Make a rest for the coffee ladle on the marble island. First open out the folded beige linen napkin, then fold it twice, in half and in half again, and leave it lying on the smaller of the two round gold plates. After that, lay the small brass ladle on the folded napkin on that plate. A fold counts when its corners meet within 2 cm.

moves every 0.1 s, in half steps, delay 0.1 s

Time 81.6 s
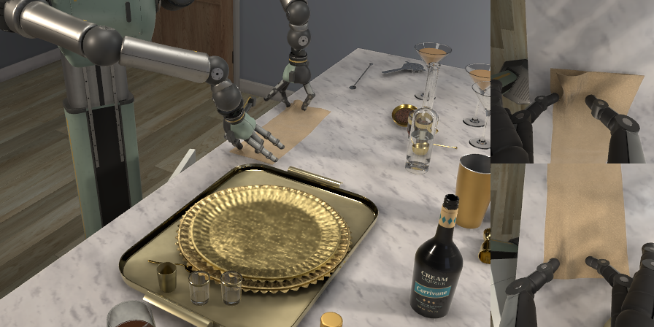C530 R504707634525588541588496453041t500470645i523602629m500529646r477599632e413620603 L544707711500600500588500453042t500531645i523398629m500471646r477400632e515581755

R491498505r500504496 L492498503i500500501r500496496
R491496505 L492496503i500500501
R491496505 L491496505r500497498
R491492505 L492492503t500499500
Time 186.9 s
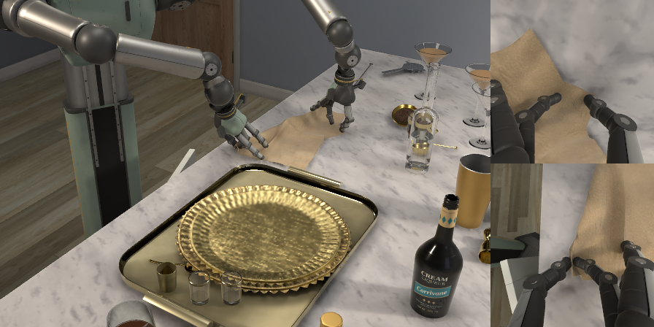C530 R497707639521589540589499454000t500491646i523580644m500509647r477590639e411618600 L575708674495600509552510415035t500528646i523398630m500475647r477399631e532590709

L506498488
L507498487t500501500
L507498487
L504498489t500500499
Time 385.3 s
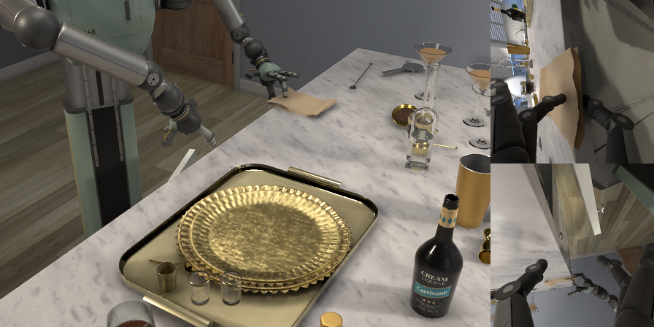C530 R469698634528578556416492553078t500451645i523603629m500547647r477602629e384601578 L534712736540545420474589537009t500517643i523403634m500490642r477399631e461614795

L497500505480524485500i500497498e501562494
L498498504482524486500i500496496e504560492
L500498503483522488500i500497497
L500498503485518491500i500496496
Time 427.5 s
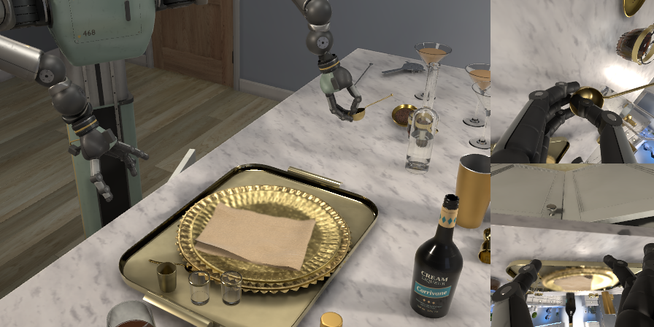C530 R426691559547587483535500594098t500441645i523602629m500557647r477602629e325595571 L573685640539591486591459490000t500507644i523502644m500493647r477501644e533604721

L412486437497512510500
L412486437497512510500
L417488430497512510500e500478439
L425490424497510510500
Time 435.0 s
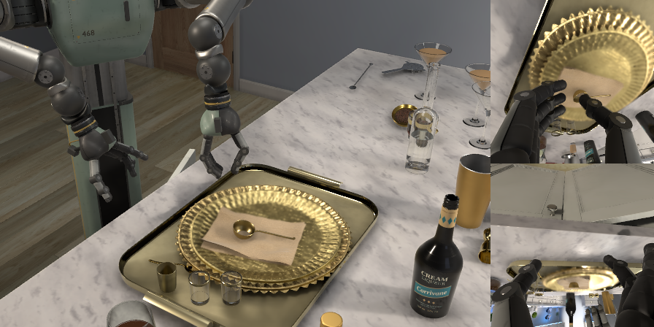C530 R426691558547587483535500594098t500441645i523602629m500557647r477602629e325595571 L492677553511597479599488497022t500521645i523481646m500481647r477481646e497593640

L515490567502496503500t500511500i500489500m500489500r500489500e541474539
L521488588505494503500t500512500i500488500m500489500r500488500e552470556
L524488601505494503500t500512500i500488500m500488500r500488500e554466565
L522490605505494503500t500512500i500488500m500488500r500488500e552476566
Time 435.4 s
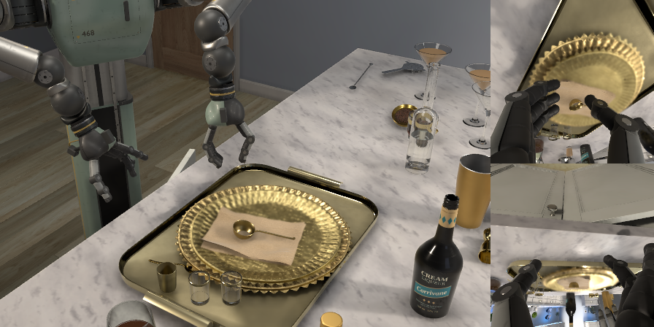C530 R426691559547587483535500594098t500441645i523602629m500557647r477602629e325595571 L495675568510598481599489501045t500532645i523469647m500469647r477469646e508586653

L520488604507492505500t500512500i500488500m500488500r500488500e551484572
L523488604507492505500t500513500i500488500m500488500r500488500e544480572
L522488602507494505500t500513500i500488500m500488500r500488500e535474574
L520488604507494505500t500513500i500489500m500488500r500489500e534484575
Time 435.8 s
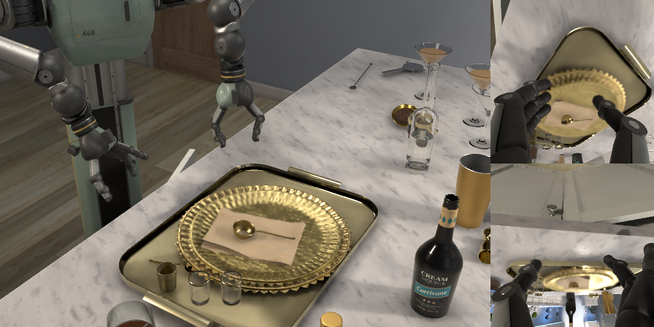C530 R426691559547587483535500594098t500441645i523602629m500557647r477602629e325595571 L500673590508599485600493506073t500546645i523455647m500455647r477455647e519581670

L520488604505492503500t500513500i500489500m500488500r500489500e535498577
L522488602505492503500t500512500i500489500m500489500r500489500e531500578
L521488598505494503500t500510500i500491500m500492500r500491500e521488578
L518490590505494503500t500507500e513490571
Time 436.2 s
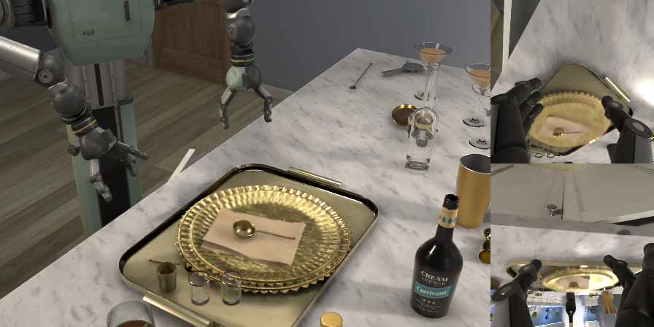C530 R426691559547587483535500594098t500441645i523602629m500557647r477602629e325595571 L505671612506599489599495511102t500560645i523441647m500441647r477441647e526580689

L513492571505496503500
L509494547504496502500t500501500
L503496523503498500500
hold
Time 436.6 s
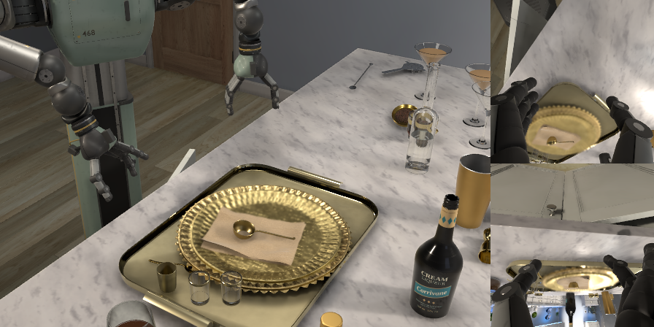C530 R426691559547587483535500594098t500441645i523602629m500557647r477602629e325595571 L507669626504600492599497514108t500564645i523437647m500438647r477438647e528580699

hold
hold
hold
hold
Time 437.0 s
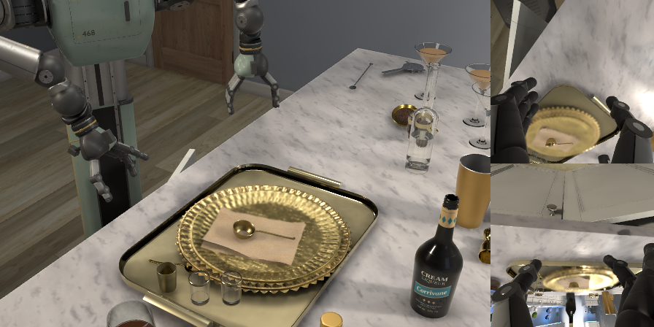C530 R426691559547587483535500594098t500441645i523602629m500557647r477602629e325595571 L507669626504600492599497513108t500564645i523437647m500438647r477437647e528580699

L500498503
L501498502
L501498502
hold
hold
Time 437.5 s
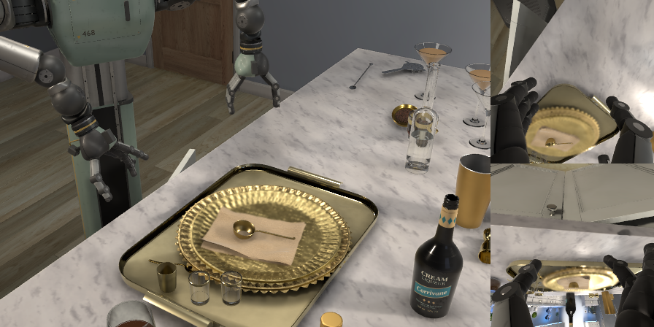C530 R426691559547587483535500594098t500441645i523602629m500557647r477602629e325595571 L508669626504600492599497513108t500564645i523437647m500438647r477437647e528580699

hold
hold
hold
hold
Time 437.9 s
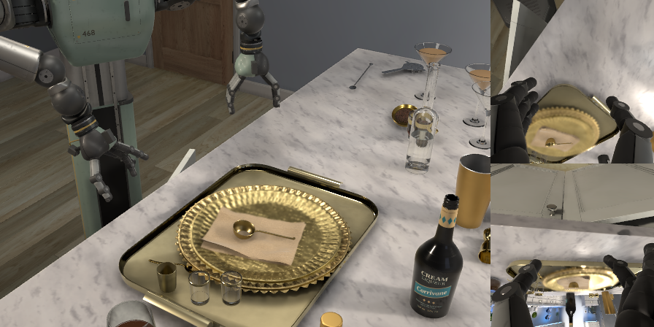C530 R426691559547587483535500594098t500441645i523602629m500557647r477602629e325595571 L508669626504600492599497513108t500564645i523437647m500438647r477437647e528580699

hold
hold
hold
hold
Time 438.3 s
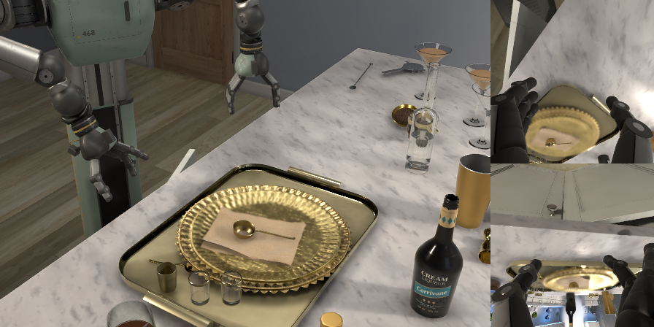C530 R426691559547587483535500594098t500441645i523602629m500557647r477602629e325595571 L508669626504600492599497513108t500564645i523437647m500438647r477437647e528580699

done
